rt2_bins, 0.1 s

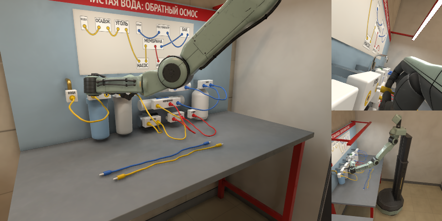R 717 -32 239, 26 -69 -67, -26 -72 64, 1, tips 21 41 128, 24 68 130, 8 54 76, -14 51 68. Base. Camera -41 609 396, 64 -73 -24, -76 -65 -1

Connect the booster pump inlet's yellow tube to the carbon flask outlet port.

0 130 128 129 128 128 128 255 129 130 127 129 126 127 128 128 127 128 128 128 128 128 128
